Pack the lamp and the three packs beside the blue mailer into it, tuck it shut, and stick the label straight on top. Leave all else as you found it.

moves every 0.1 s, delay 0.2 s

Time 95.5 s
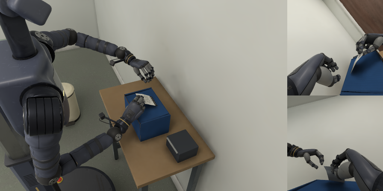C541 R498690458538519590549413497000t514541624i523552624m506554625r490543556l478542551e411699362 L508685491548576456443565551016t515468625i521438626m504438626r487437622l472435609e399647543

Re501500500
R500502500
hold
hold
R501502500495500507500e504501488 L506503487
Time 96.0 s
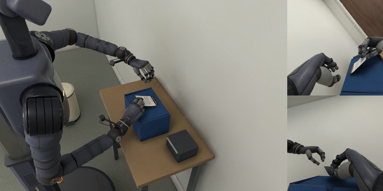C541 R498694459538518590549413497000t514541624i523552624m506554625r490543556l478542551e412699363 L508685491548576456443564551016t515468625i521438626m504438626r487437622l472435609e399647543

R501504500490499512500 L513505475
R500505499489499514500m500499500 L517506467
R501505499490499512500 L517507467
R500503500494499507500 L516507468
R499501500497500503500 L515509470
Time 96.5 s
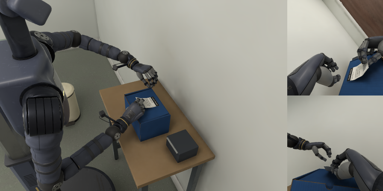C541 R498697458532538587564424510000t515541624i523552624m507555625r490543556l478542551e416700354 L515688478547577456444564552016t515469625i521438626m504438626r487437622l472435609e407650540

L511515475
L508521483
L504521491
L501517497
L500511500
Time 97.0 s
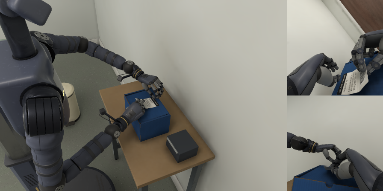C541 R498697458531541586566426512000t514541624i523551624m507555625r490543556l478542551e417700353 L520695467547577456443564552016t515469625i521438626m504438626r487437622l472435609e415655535

L500507500
L500505499
Rt503505499m499497499 Lt499504501
R501500500 Lt499506501
Lt499507501
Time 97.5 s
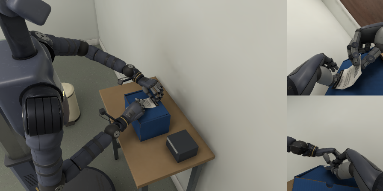C541 R498697459531541586566426512000t514541624i523551624m506555625r490543556l478542551e417700353 L520699467548576456443565551012t516464623i521438626m504438626r487437622l472435609e415659533

Rt502504499
Rt501501500i500499500m500499500 Lt499508502
Rt500499500i500501500m500501500 L500503500t499509502
Rt500498500i500502500m500503500 Lt499510502
Rt500497500i500504500m500504500
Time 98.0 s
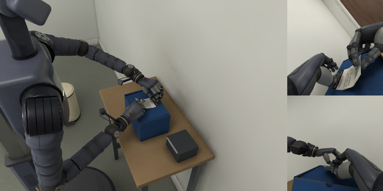C541 R498697458531541586566426512000t514540624i523552624m506555626r490543556l478542551e417700353 L520699467548576456444565551013t515465623i521438626m504438626r487437622l472435609e415659533

Rt500495500i500505500m500505500 Lt499511503
Rt500494500i500505501r500499502l501498502 Lt499512503
Rt501494500i500505501r500498506l500499503
Rt502495500r500499505l500498506 Lt499513502
Rt502496500i501502500
